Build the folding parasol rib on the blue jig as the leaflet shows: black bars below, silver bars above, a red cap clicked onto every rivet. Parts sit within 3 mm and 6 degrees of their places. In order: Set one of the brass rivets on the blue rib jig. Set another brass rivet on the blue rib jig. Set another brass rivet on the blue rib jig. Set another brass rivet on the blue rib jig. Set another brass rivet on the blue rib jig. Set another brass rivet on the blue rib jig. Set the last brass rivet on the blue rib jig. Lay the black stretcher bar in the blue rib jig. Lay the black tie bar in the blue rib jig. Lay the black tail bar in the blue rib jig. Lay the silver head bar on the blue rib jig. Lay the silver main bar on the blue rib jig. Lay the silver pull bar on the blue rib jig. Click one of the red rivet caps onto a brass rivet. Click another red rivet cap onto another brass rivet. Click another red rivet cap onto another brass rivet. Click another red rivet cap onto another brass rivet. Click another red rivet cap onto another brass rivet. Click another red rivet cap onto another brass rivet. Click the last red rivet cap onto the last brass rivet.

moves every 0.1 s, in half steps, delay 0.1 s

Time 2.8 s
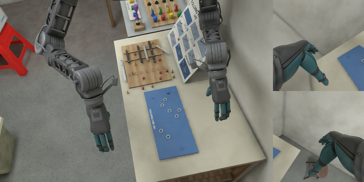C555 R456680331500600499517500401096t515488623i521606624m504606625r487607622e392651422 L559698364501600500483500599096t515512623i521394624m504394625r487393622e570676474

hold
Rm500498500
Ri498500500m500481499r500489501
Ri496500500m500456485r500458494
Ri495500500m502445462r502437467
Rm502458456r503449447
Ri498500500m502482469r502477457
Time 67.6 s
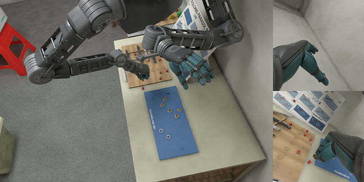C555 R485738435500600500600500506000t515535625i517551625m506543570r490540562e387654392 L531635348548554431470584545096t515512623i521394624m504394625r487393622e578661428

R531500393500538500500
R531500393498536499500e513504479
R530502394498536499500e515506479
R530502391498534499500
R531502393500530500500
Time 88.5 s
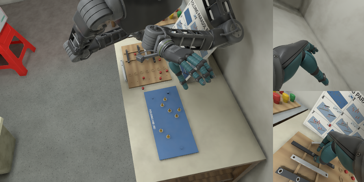C555 R498750505500600500598500517011t515528624i515565626m506544574r490540566e409679442 L531635348548554431470584545096t515512623i521394624m504394625r487393622e578661428

R500502500
hold
hold
R500508500
R500516500
R500518500
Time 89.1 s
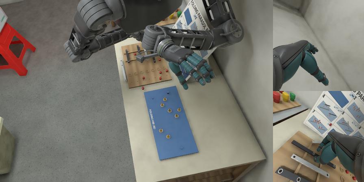C555 R498752505500600500599500517011t515528624i515565626m506544574r490540566e409679442 L531635348548554431470584545096t515512623i521394624m504394625r487393622e578661428

R500514500
R500508500
hold
hold
Rt500505500i501494500
hold
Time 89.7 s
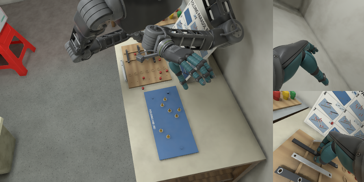C555 R498755505500600500598500517011t515528624i515565626m506544574r490540566e410680442 L531635348548554431470584545096t515512623i521394624m504394625r487393622e578661428

Rt500505500i501494500
Rt500504500i500494500
Rt500504500i500494500
Rt500501500i500497499
Rt501502499i501497498m500500499r500500499
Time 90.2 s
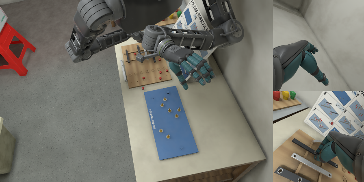C555 R498754506500600500599500517002t515533625i516557627m506544574r490540566e410680442 L531635348548554431470584545096t515512623i521394624m504394625r487393622e578661428

R498492499t500502499m500500498r500500498e500502494
R500480500m500500497
R500472500r500500498
R500468500
R500472500
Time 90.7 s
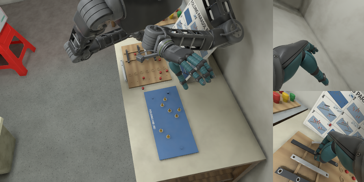C555 R498750505500600500598500517003t515533624i516557625m506544571r490540563e409679441 L531635348548554431470584545096t515512623i521394624m504394625r487393622e578661428

R502480501
hold
R500498500
hold
hold
R501486490
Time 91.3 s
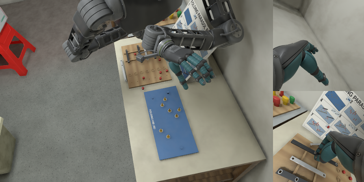C555 R498747505500600500598500517003t515533624i516557625m506544571r490540563e408678441 L531635348548554431470584545096t515512623i521394624m504394625r487393622e578661428

R502472476500498500500
R505470451500496500500
R508474426498494499500
R511482404498490499500e485508425
R512488397501488498500e493510410
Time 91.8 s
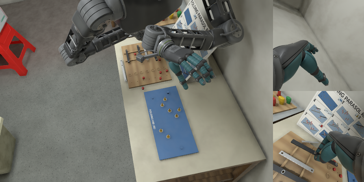C555 R499740493500600499598500521003t515533624i516557625m506544571r490540563e405678435 L531635348548554431470584545096t515512623i521394624m504394625r487393622e578661428

R513494393501486498500
R513498393500484500500
R513500393500482500500
R513500393501480498500
R511500391501478498500
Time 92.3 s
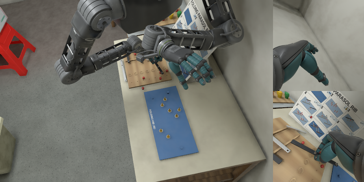C555 R503739464501600500594499535003t515533624i516557625m506544571r490540563e404679409 L531635348548554431470584545096t515512623i521394624m504394625r487393622e578661428

R511500391500478500500t501503499i500498500m500500499
R513500393500478500500
R513502393500478500500
R511502394503480500500
R511504394503482500500
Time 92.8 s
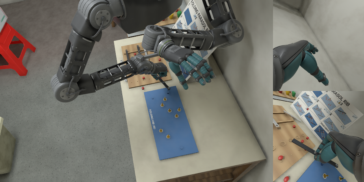C555 R506739434502600500584498554002t515534624i516558626m506544570r490540563e409672381 L531635348548554431470584545096t515512623i521394624m504394625r487393622e578661428

R511506394502484501500
R512510397500486500500
R511512410500490500500
R507516427502492501500
R505522451502494501500
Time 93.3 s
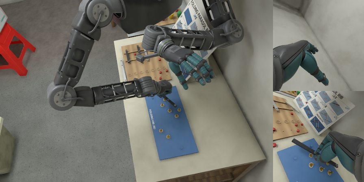C555 R510741408502600501577498564002t515534624i516558626m506544570r490540563e414660363 L531635348548554431470584545096t515512623i521394624m504394625r487393622e578661428

R503526469500496500500
R500524487
R500520497
R502516501e508502497
R500512500
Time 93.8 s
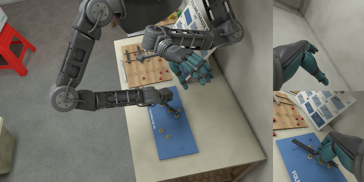C555 R510747402502600502575498566002t515534624i516558626m506544570r490540563e416659361 L531635348548554431470584545096t515512623i521394624m504394625r487393622e578661428

hold
R499502502
hold
hold
R498502499503494500500
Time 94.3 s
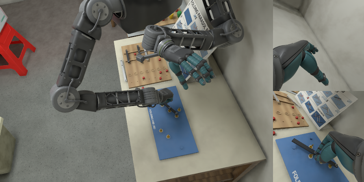C555 R510748402502600502575498566002t515534624i516558626m506544570r490540563e417659361 L531635348548554431470584545096t515512623i521394624m504394625r487393622e578661428

R497504500506490500500
R498504499
R500504500
R500506500500498500500
R503506500
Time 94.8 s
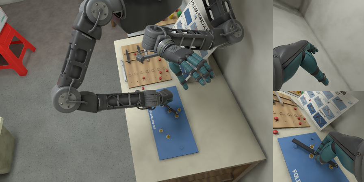C555 R510749402502600504572496569002t515534624i516558626m506544570r490540563e419659360 L531635348548554431470584545096t515512623i521394624m504394625r487393622e578661428

R503504500
R503504503
R502506501
R500508500
hold
